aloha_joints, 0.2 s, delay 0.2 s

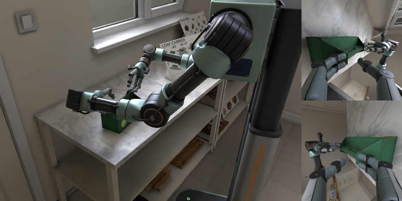R joints 8 19 90 77 -84 102, 500 -152 147, 18 85 -50, -10 -49 -87, 28, tips 0 -23 145, 12 22 146, -12 22 146. L joints 30 -4 61 56 -99 86, 535 8 147, -18 -85 -50, -11 -49 86, 27, tips 0 23 145, 12 -21 146, -12 -22 146. Torso joints 781. Base. Camera 78 910 748, 25 -82 -51, -96 -29 1
[0.531, -0.064, 1.062, 0.984, -1.734, 1.496, 0.22, 0.000, 0.023, 0.145, 0.012, -0.021, 0.146, -0.012, -0.022, 0.146, 0.132, 0.327, 1.568, 1.351, -1.460, 1.786, 0.22, 0.000, -0.023, 0.145, 0.012, 0.022, 0.146, -0.012, 0.022, 0.146, 0.781, 0.000, 0.000, 0.000]

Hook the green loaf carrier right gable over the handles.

[0.532, -0.051, 1.079, 0.996, -1.750, 1.508, 0.23, 0.000, 0.023, 0.145, 0.012, -0.023, 0.147, -0.012, -0.022, 0.147, 0.127, 0.348, 1.591, 1.364, -1.461, 1.801, 0.22, 0.000, -0.022, 0.145, 0.012, 0.022, 0.146, -0.012, 0.022, 0.146, 0.781, 0.000, 0.000, 0.000]
